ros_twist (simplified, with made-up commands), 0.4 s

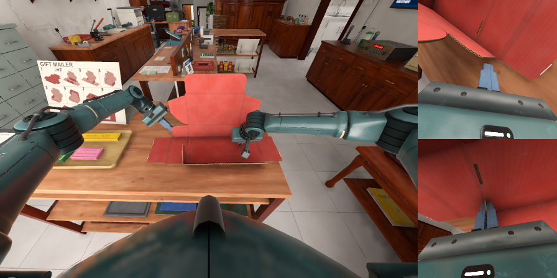R 543 -143 26, 47 1 -88, -1 100 0, 2. L 619 184 39, -1 -58 -82, -28 79 -55, 0. Base. Head 0 46. Camera 108 0 484, 70 0 -71, 0 -100 0

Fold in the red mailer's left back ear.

right_twist: {linear: {x: 0.000, y: 0.000, z: 0.000}, angular: {x: 0.00, y: 0.00, z: 0.00}}
right_gripper: {position: 0.000}
left_twist: {linear: {x: -0.104, y: -0.056, z: -0.016}, angular: {x: 0.14, y: -0.25, z: -0.16}}
left_gripper: {position: 0.000}
cmd_vel: {linear: {x: 0.000, y: 0.000}, angular: {z: 0.000}}
head: {pan: 0.00, tilt: 0.00}
